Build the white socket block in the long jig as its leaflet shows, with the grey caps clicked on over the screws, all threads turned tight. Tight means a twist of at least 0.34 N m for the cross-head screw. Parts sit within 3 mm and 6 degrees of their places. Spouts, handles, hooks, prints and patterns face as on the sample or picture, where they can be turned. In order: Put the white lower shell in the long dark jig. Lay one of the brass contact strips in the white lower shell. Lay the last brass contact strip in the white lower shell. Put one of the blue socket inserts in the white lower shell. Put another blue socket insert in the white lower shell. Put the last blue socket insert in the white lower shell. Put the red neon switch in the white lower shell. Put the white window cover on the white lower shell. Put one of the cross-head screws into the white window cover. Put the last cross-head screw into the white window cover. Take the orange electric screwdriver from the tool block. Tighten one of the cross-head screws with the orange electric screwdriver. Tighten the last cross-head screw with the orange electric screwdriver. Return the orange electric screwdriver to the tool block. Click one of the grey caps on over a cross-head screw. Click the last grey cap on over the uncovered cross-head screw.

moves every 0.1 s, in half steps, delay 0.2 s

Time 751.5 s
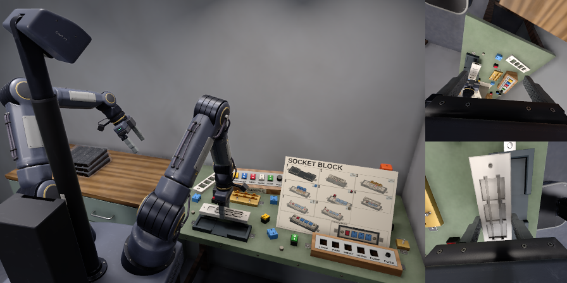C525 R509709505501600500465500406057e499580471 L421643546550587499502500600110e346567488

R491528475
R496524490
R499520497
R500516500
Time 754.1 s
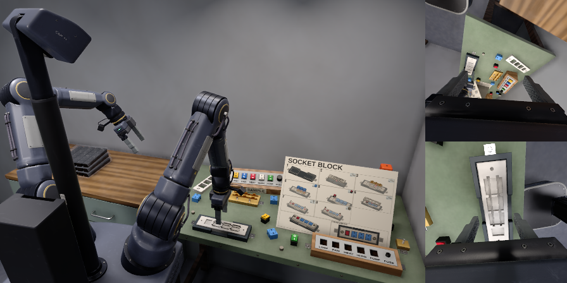C525 R506705498500600500464500407068e498576465 L421643546550587499502500600110e346567488

R513498522500500500460 L470508494500500504500
R525498545500500500460 L442518490499498508500
R538498562 L420524485497496512500
R548498579502500501460 L399532483499494514500
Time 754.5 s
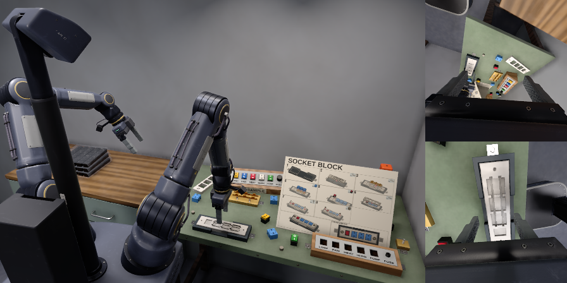C525 R508705501500600500464500407068e499577467 L417645545548588499502500600110e344566486

R553498588502498501465 L391536482499496514500
R558498592 L385538480498496516500
R557498594 L383538479498494516500
R556498591 L387536481498494516500
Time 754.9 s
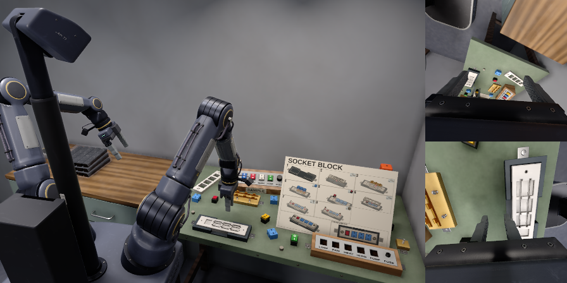C525 R518705518500600500465500406023e504586474 L397652542540592499499502600110e339564479

R556498591 L386536483498494516500
R552498585 L386536483500494517500
R547498577 L383536479500494517500
R533496552 L385536480500496517500
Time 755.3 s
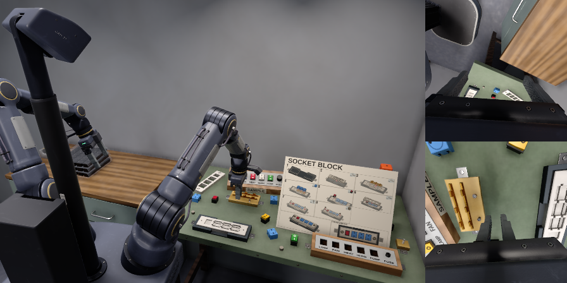C525 R530705537499600500465499406018e506598482 L373659539529596499494503600110e336563473

R521496534 L383536479500494517500
R509496514 L384536482500494517500
L385536480498494516500
L384538482498494516500
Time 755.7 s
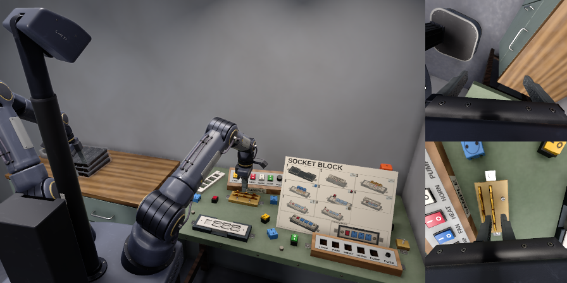C525 R536705547500600500465500406018e507606486 L350667535518598500490502599110e334563471

L384536482500494517500
L393534481500494517500
L405528484500496515500
L432520488502496512500
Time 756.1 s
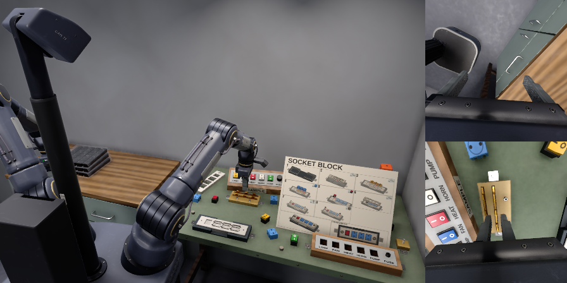C525 R536705547500600500465500406018e507606486 L327675531507600500485502599110e331565473

R500500500 L456512491
L481504494
L493500497499500502500
hold
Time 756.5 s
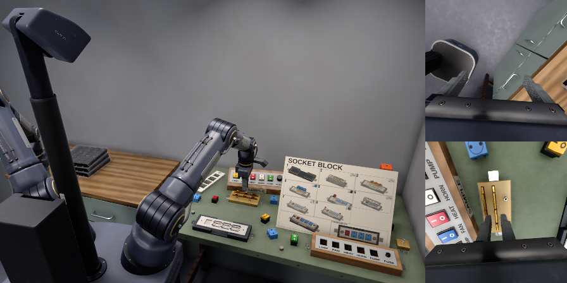C525 R536705548500600500465500406018e507606486 L314679529501600500483500599110e330566474

hold
hold
hold
R499508497
R499518497
